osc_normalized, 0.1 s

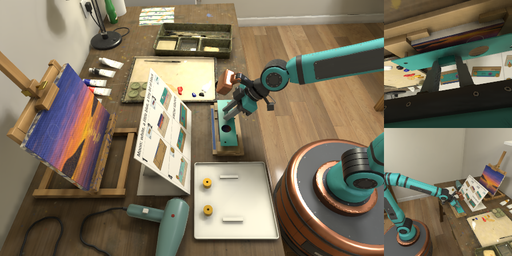R 582 -225 71, 62 -13 -78, 21 98 0, 29. Base. Camera 811 361 763, -10 -62 -78, -98 21 -4

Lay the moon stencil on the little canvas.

[-0.001, -0.001, -0.029, 0.000, 0.000, 0.000, 0.67, 0.000, 0.000, 0.000]
